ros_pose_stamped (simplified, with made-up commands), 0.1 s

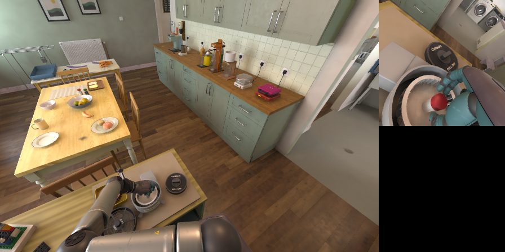R 511 130 884, 0 0 -100, -4 -100 0, 40, tips 15 19 124, 23 74 126, 6 75 125, -10 40 66, -21 39 59. Base. Camera 16 115 1765, 66 -38 -65, -49 -87 0
pose: {position: {x: 0.5110, y: 0.1300, z: 0.8840}, orientation: {x: 1.000, y: -0.021, z: 0.000, w: 0.000}}
gripper: {position: 0.0403}
thumb: {thumb_x: 0.0149, thumb_y: 0.0192, thumb_z: 0.1245}
index: {index_x: 0.0234, index_y: 0.0743, index_z: 0.1257}
middle: {middle_x: 0.0063, middle_y: 0.0746, middle_z: 0.1254}
ring: {ring_x: -0.0099, ring_y: 0.0403, ring_z: 0.0660}
little: {little_x: -0.0211, little_y: 0.0386, little_z: 0.0591}
base: {forward: 0.0000, left: 0.0000, turn_left: 0.000}

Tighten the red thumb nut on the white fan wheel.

pose: {position: {x: 0.5104, y: 0.1299, z: 0.8842}, orientation: {x: 1.000, y: -0.020, z: -0.001, w: 0.000}}
gripper: {position: 0.0301}
thumb: {thumb_x: 0.0149, thumb_y: 0.0242, thumb_z: 0.1245}
index: {index_x: 0.0234, index_y: 0.0683, index_z: 0.1257}
middle: {middle_x: 0.0063, middle_y: 0.0697, middle_z: 0.1254}
ring: {ring_x: -0.0099, ring_y: 0.0404, ring_z: 0.0654}
little: {little_x: -0.0209, little_y: 0.0386, little_z: 0.0591}
base: {forward: 0.0000, left: -0.0001, turn_left: 0.000}
